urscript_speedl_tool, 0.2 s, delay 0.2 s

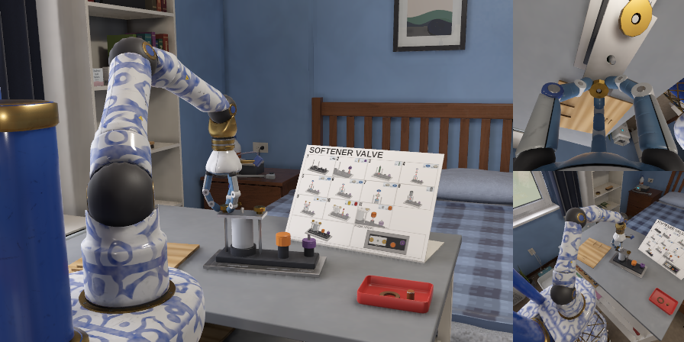R -89 356 1392, 0 100 0, -39 0 -92, 23, tips 0 -19 146, 18 9 146, -16 10 146. Base. Camera 510, 0 19 98, 100 2 0

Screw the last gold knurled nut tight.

speedl(in_tool([-0.007, -0.002, -0.008, 0.04, 0.01, 0.30]), a=5)
rq_move(241)
set_thumb([0.000, 0.000, 0.000])
set_index([0.000, 0.000, 0.000])
set_middle([0.000, 0.000, 0.000])
set_base([0.000, 0.000, 0.00])
